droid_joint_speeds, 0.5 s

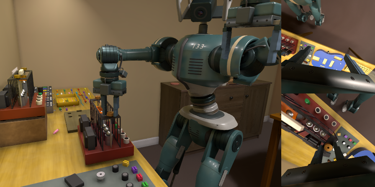R joints 88 17 -85 87 -92 94 -149, 470 -23 184, -1 0 -100, -64 77 0, 33. L joints 23 126 11 123 -42 99 -148, 252 332 408, 0 0 -100, 0 100 0, 110. Torso joints 419. Base. Camera 767 612 437, -54 -80 -25, -83 56 2

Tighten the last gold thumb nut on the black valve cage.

[0.00, 0.01, 0.01, 0.01, 0.00, 0.00, 0.22, 1.00, 0.00, 0.00, 0.00, 0.00, 0.00, 0.00, 0.00, 0.00, 0.000, 0.000, 0.000, 0.000]
